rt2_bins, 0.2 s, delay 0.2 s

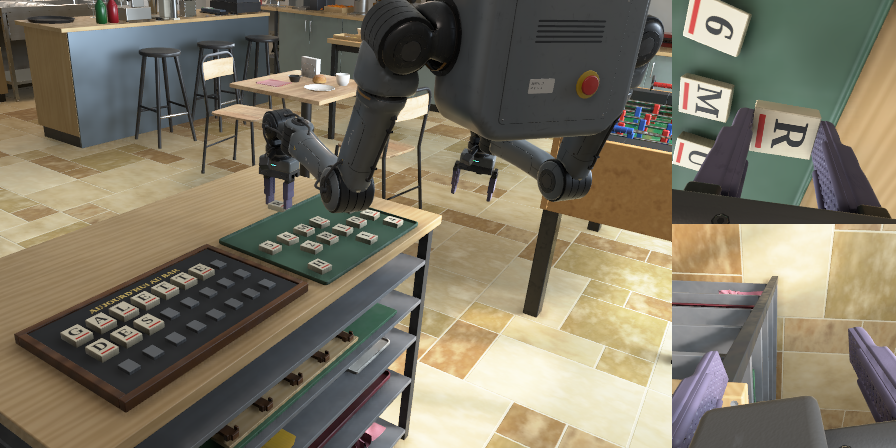R 508 -265 58, 7 0 -100, -67 -74 -5, 94. L 520 317 81, 0 0 -100, 76 65 0, 45. Base. Camera -928 718 688, 85 -33 -41, -34 -94 5

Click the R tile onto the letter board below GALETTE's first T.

0 128 128 128 128 128 128 0 99 152 128 127 129 127 140 128 128 128
